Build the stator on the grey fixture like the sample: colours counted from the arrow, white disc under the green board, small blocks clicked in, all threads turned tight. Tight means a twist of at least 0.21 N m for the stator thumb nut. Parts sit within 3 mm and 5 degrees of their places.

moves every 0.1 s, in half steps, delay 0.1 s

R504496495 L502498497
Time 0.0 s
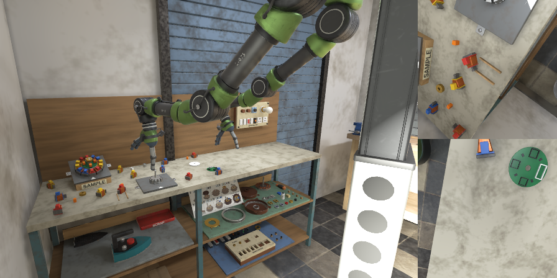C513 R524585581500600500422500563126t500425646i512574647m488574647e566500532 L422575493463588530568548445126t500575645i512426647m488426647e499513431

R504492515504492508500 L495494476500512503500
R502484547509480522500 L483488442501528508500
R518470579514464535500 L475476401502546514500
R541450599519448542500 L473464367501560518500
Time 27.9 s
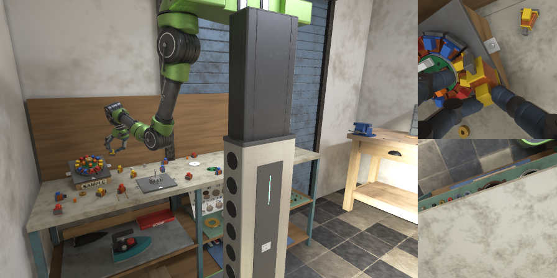C513 R599564593500600500404500473126t500425646i512574647m488574647e566558520 L368584549455588515588541525019t500512645i512462647m488490645e443552486

L649506467510414420500
L652504464504418420500
L654506465499422423500
L657508468497424424500
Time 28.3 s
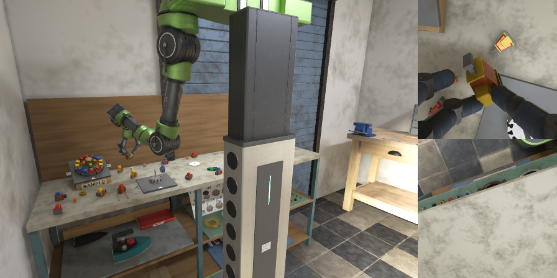C513 R599564593500600500404500473126t500425646i512574647m488574647e566558520 L393586543491599507573502568019t500512645i512462647m488490645e450555480

L657510474495428430500
L656512484497430437500
L649530497497434445500
L632552504498436456500
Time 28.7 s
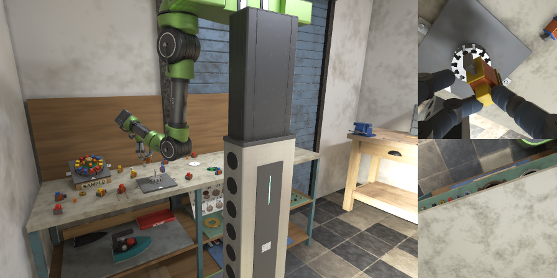C513 R599564593500600500404500473126t500425646i512574647m488574647e566558520 L419588540526596509536482591019t500512645i512462647m488490645e463558470

L596574507496448472500
L558580502496462486500
L527562499495478496500
hold
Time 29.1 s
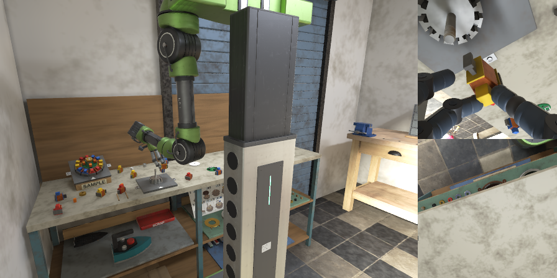C513 R599564593500600500404500473126t500425646i512574647m488574647e566558520 L434599541538591516506481598019t500512645i512462647m488490645e477558460

L502512499500496500500
hold
hold
hold
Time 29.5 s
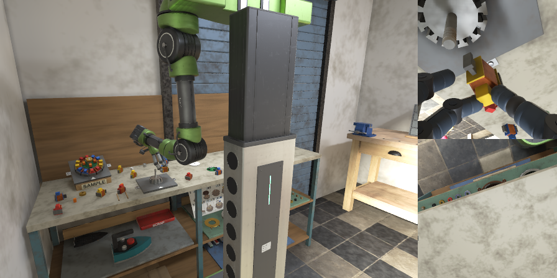C513 R599564593500600500404500473126t500425646i512574647m488574647e566558520 L435602541537591516503481598019t500512645i512462647m488490645e479558458

hold
hold
L499500498
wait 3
Lt500501501i500488500
Lt500502501i500487500
Lt500502501i500487500
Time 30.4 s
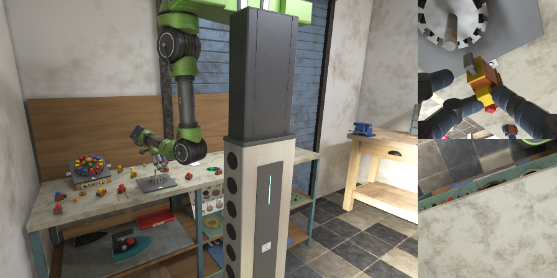C513 R599564593500600500404500473126t500425646i512574647m488574647e566558520 L435602541537591516503481598022t500514646i512458647m488491645e479558458

Lt500498499i500487499
Lt500493497i500487498
Lt500488495i500487498
Lt500485493i500487497
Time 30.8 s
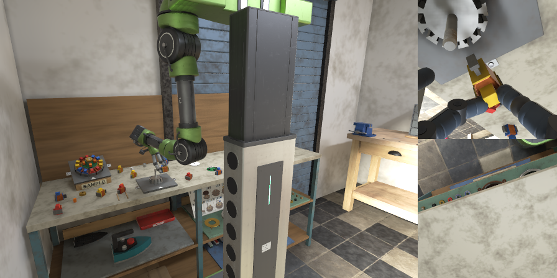C513 R599564593500600500404500473126t500425646i512574647m488574647e566558520 L435602541537591516503481598032t500517647i512442646m488494643e479558458

Lt500483493i500487497
Li500487496
Li500488496
hold
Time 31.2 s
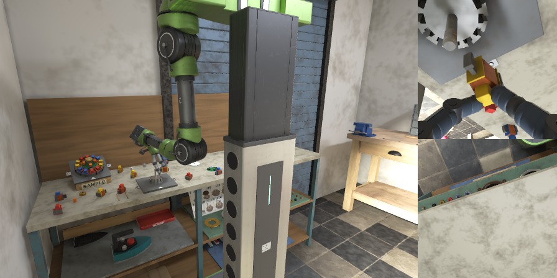C513 R599564593500600500404500473126t500425646i512574647m488574647e566558520 L435602541537591516503481598036t500511645i512427643m488489645e479558458

hold
L499512498499498498500
L498526499495498495500
L498532499
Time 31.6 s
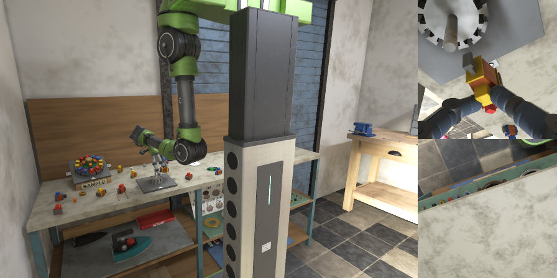C513 R599564593500600500404500473126t500425646i512574647m488574647e566558520 L435603541538591516503482598038t500511644i512422640m488489645e479558458

L500532500
L500524500
L501520498
L501516498
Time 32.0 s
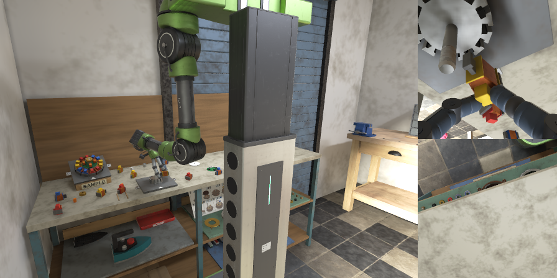C513 R599564593500600500404500473126t500425646i512574647m488574647e566558520 L435608541540591515502483599038t500511644i512421640m488489645e478558459

L501514498
L501510498
hold
hold
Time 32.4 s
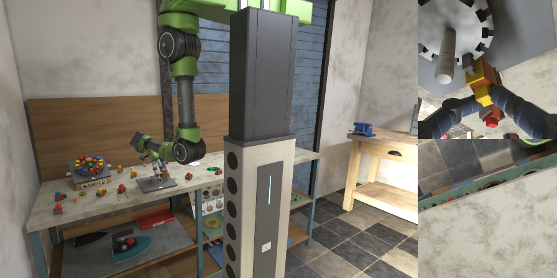C513 R600564593500600500404500473126t500425646i512574647m488574647e566558520 L435610541540591515502483599038t500511644i512421640m488489645e477558459

hold
hold
L497498497
L499494498
L499488498
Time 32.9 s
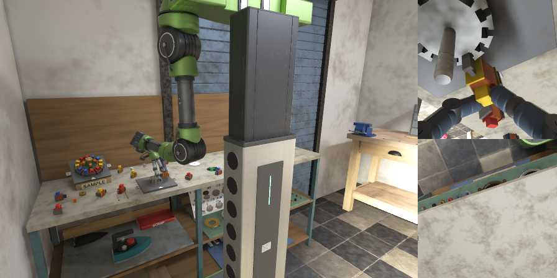C513 R600564593500600500404500473126t500425646i512574647m488574647e566558520 L435610541540591515502483599038t500511644i512421640m488489645e477558459

L499484498
L499484498
hold
hold
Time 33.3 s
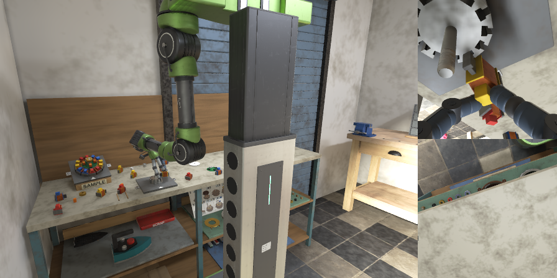C513 R599564593500600500404500473126t500425646i512574647m488574647e566558520 L435608541539591515502483599038t500510644i512421640m488488645e478558459

hold
hold
L502500499499502496500
L504504501498502493500
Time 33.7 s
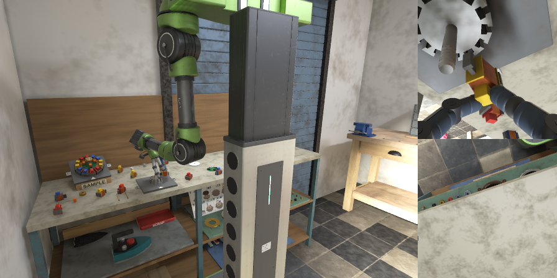C513 R599564593500600500404500473126t500425646i512574647m488574647e566558520 L435608541540591515502483599038t500510644i512421640m488488645e478558459

L502508501498502493500
L502510501
L501512498
L501512498
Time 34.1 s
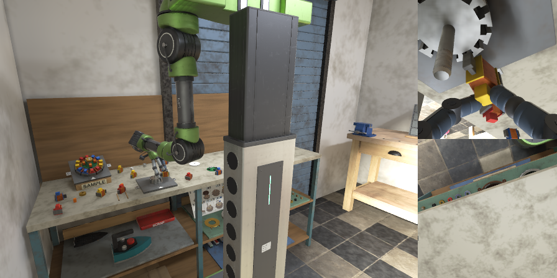C513 R599564593500600500404500473126t500425646i512574647m488574647e566558520 L435609542543589513503484599038t500510644i512421640m488488645e476558461

hold
hold
hold
L501500498
hold
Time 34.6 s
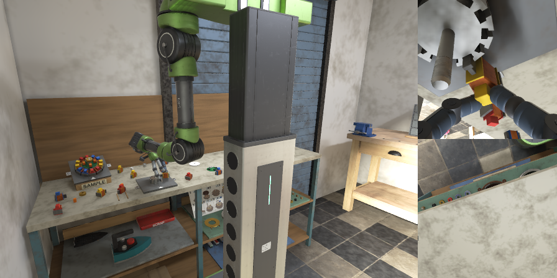C513 R599564593500600500404500473126t500425646i512574647m488574647e566558520 L435611542543589513503484599038t500510644i512421640m488488645e476558461

hold
L499504498
L499510498
L498516499
L500518500
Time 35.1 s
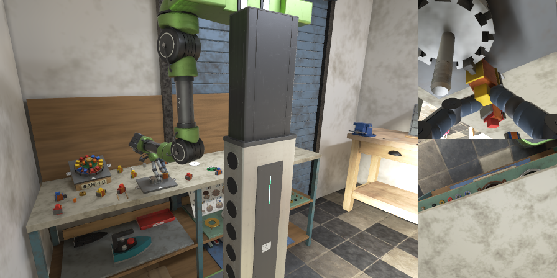C513 R599564593500600500404500473126t500425646i512574647m488574647e566558520 L435612542543589513503484599038t500510644i512421640m488488645e476558461

L501514498
hold
hold
hold
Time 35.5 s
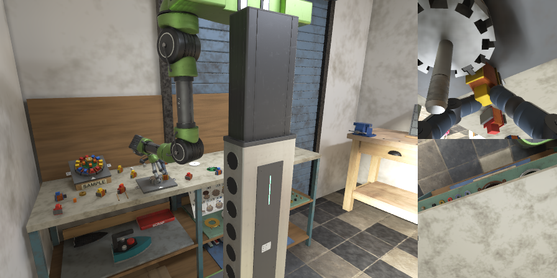C513 R599564593500600500404500473126t500425646i512574647m488574647e566558520 L435614542543589513503484599038t500510644i512421640m488488645e476558461

L501500498t500508499i500494498m500495499
Lt500506498
Lm500495499
Lt500508499i500495498m500494499
Lt500505501m500493501
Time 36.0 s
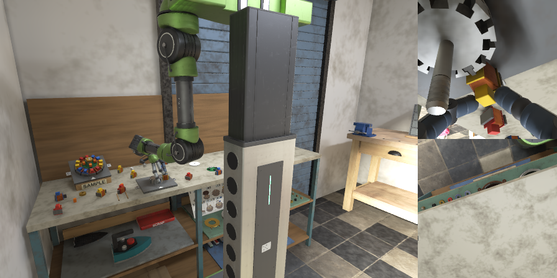C513 R599564593500600500404500473126t500425646i512574647m488574647e566558520 L435614542543589513503484599048t500516643i512416639m488485644e476558461

Lt500504503i500496499m500495502
Li500496499
Li500496499
Li500496498m500500501
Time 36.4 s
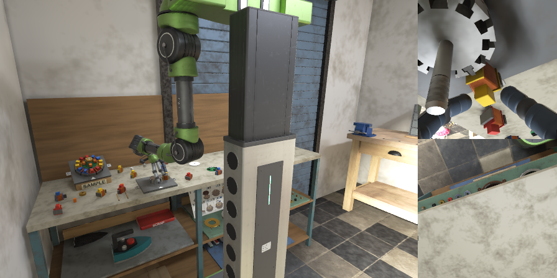C513 R599564593500600500404500473126t500425646i512574647m488574647e566558520 L435614542543589513503484599059t500521645i512411637m488478646e476558461

Li500495497
Li500495497
hold
Li500497498
Li500497498
L501482498i500497498
L499452498499502502500
L485422487496508507500i500497498
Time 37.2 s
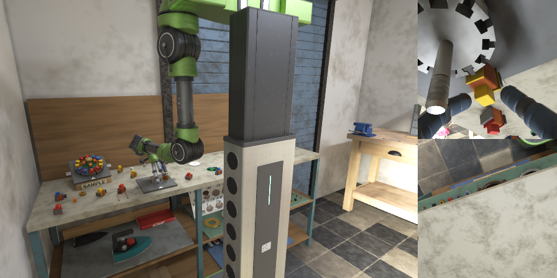C513 R599564593500600500404500473126t500425646i512574647m488574647e566558520 L435614542543589513503484599063t500521645i512403632m488478647e476558461

L462404474491518518500
L432412456485528529500i500498498
L405440440482536541500i500498498
L388468426482540549500
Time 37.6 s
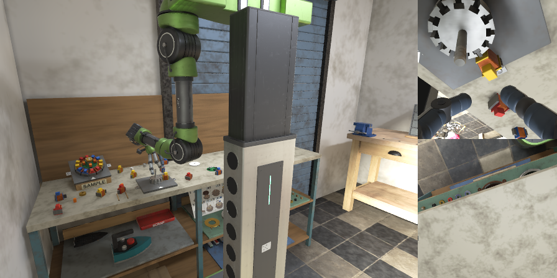C513 R599564593500600500404500473126t500425646i512574647m488574647e566558520 L429600538536593506512489599065t500521645i512400630m488478647e474558463

L379486420483544553500i500499500
L378494417484546556500
L378498417486546556500i500499500
L380508418491544554500i500499499
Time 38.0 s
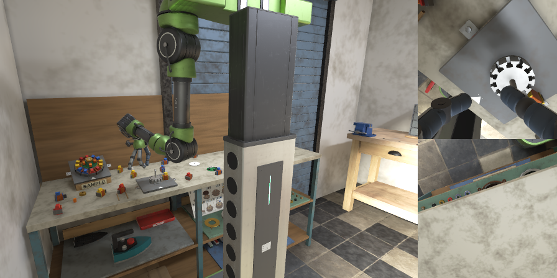C513 R599564593500600500404500473126t500425646i512574647m488574647e566558520 L410597526508599492535505593066t500521645i512398629m488478647e469558466

L383522421495538548500
L402540435496530536500i500499499
L435560457497520524500
L465558476
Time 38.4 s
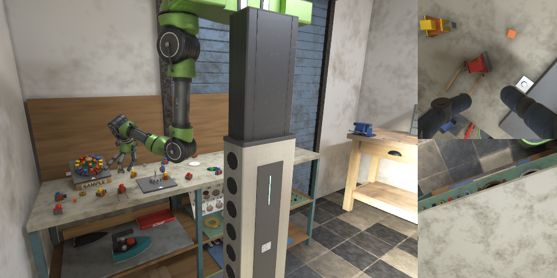C513 R599564593500600500404500473126t500425646i512574647m488574647e566558520 L390599514479597490552520583066t500521645i512397629m488478647e468558466

L488540490
L497518495
hold
hold
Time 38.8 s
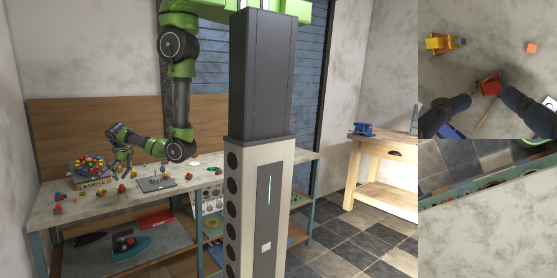C513 R599564593500600500404500473126t500425646i512574647m488574647e566558520 L386607511473596491554523581066t500521645i512396628m488478647e469558466

hold
L501500498500504500500
L502500499500510500500
hold
